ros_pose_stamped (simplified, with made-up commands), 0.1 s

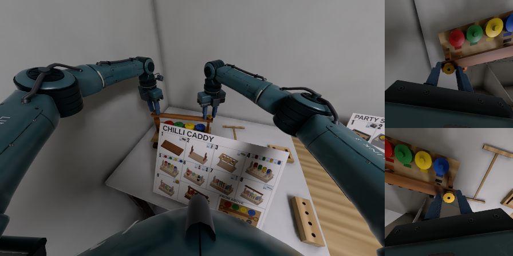R 603 -57 200, 0 0 -100, 40 -92 0, 36. L 634 211 202, 0 0 -100, -58 -82 0, 36. Base. Camera 112 3 567, 74 3 -67, 4 -100 0
right_pose: {position: {x: 0.6031, y: -0.0567, z: 0.2002}, orientation: {x: -0.979, y: -0.205, z: 0.000, w: 0.002}}
right_gripper: {position: 0.0361}
left_pose: {position: {x: 0.6344, y: 0.2111, z: 0.2018}, orientation: {x: 0.953, y: -0.302, z: 0.000, w: 0.000}}
left_gripper: {position: 0.0360}
base: {forward: 0.0000, left: 0.0000, turn_left: 0.000}

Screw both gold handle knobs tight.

right_pose: {position: {x: 0.6031, y: -0.0566, z: 0.2004}, orientation: {x: -0.978, y: -0.207, z: 0.000, w: 0.002}}
left_pose: {position: {x: 0.6344, y: 0.2111, z: 0.2012}, orientation: {x: 0.954, y: -0.301, z: -0.001, w: 0.000}}
base: {forward: 0.0000, left: -0.0001, turn_left: 0.000}
